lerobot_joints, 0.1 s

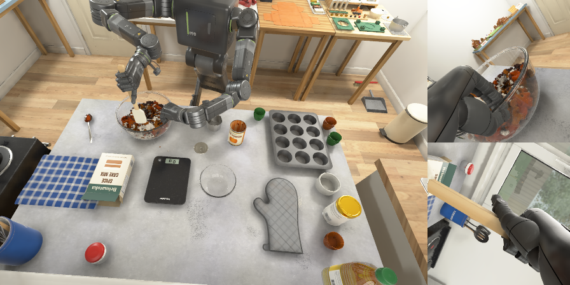R joints 103 25 -101 100 23 -80 11, 617 -122 322, 67 -70 -25, 71 70 -7, 0, tips 65 98 76, 23 43 57, 5 44 53, -13 42 47, -29 39 44. L joints 52 12 -31 62 93 -92 -74, 497 18 103, -11 -40 -91, 24 88 -42, 0, tips 18 -39 124, 20 -53 125, 6 -49 125, -12 -46 122, -27 -49 109. Torso joints 383. Base. Camera 1067 416 865, -55 -17 -82, -35 94 4
{"right_j1.pos": 102.8, "right_j2.pos": 24.9, "right_j3.pos": -100.8, "right_j4.pos": 100.2, "right_j5.pos": 23.4, "right_j6.pos": -80.1, "right_j7.pos": 10.8, "right_grip.pos": 0, "right_thumb_x.pos": 64.6, "right_thumb_y.pos": 97.5, "right_thumb_z.pos": 76.5, "right_index_x.pos": 22.7, "right_index_y.pos": 42.8, "right_index_z.pos": 57.3, "right_middle_x.pos": 5.4, "right_middle_y.pos": 44.3, "right_middle_z.pos": 52.8, "right_ring_x.pos": -12.6, "right_ring_y.pos": 41.7, "right_ring_z.pos": 46.6, "right_little_x.pos": -28.5, "right_little_y.pos": 39.2, "right_little_z.pos": 44.4, "left_j1.pos": 51.7, "left_j2.pos": 11.9, "left_j3.pos": -30.7, "left_j4.pos": 62.1, "left_j5.pos": 93.1, "left_j6.pos": -92.0, "left_j7.pos": -74.3, "left_grip.pos": 0, "left_thumb_x.pos": 17.5, "left_thumb_y.pos": -39.0, "left_thumb_z.pos": 123.5, "left_index_x.pos": 19.6, "left_index_y.pos": -53.2, "left_index_z.pos": 125.2, "left_middle_x.pos": 5.9, "left_middle_y.pos": -49.4, "left_middle_z.pos": 125.3, "left_ring_x.pos": -12.3, "left_ring_y.pos": -46.5, "left_ring_z.pos": 121.6, "left_little_x.pos": -27.2, "left_little_y.pos": -48.9, "left_little_z.pos": 109.3, "t1.pos": 382.8, "forward.pos": 0.0, "left.pos": 0.0, "turn_left.pos": 0.0}

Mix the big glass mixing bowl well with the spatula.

{"right_j1.pos": 99.1, "right_j2.pos": 22.3, "right_j3.pos": -104.2, "right_j4.pos": 96.1, "right_j5.pos": 16.3, "right_j6.pos": -79.6, "right_j7.pos": 16.8, "right_grip.pos": 0, "right_thumb_x.pos": 64.3, "right_thumb_y.pos": 95.2, "right_thumb_z.pos": 79.4, "right_index_x.pos": 23.3, "right_index_y.pos": 45.1, "right_index_z.pos": 56.5, "right_middle_x.pos": 5.5, "right_middle_y.pos": 46.7, "right_middle_z.pos": 53.2, "right_ring_x.pos": -12.5, "right_ring_y.pos": 43.2, "right_ring_z.pos": 46.7, "right_little_x.pos": -28.5, "right_little_y.pos": 39.6, "right_little_z.pos": 42.7, "left_j1.pos": 51.7, "left_j2.pos": 11.8, "left_j3.pos": -30.7, "left_j4.pos": 62.4, "left_j5.pos": 93.1, "left_j6.pos": -91.8, "left_j7.pos": -74.1, "left_grip.pos": 0, "left_thumb_x.pos": 14.8, "left_thumb_y.pos": -72.6, "left_thumb_z.pos": 105.3, "left_index_x.pos": 20.0, "left_index_y.pos": -35.1, "left_index_z.pos": 116.5, "left_middle_x.pos": 5.1, "left_middle_y.pos": -39.8, "left_middle_z.pos": 120.0, "left_ring_x.pos": -11.8, "left_ring_y.pos": -45.0, "left_ring_z.pos": 120.3, "left_little_x.pos": -27.4, "left_little_y.pos": -47.7, "left_little_z.pos": 108.7, "t1.pos": 382.6, "forward.pos": 0.0, "left.pos": 0.0, "turn_left.pos": 0.0}
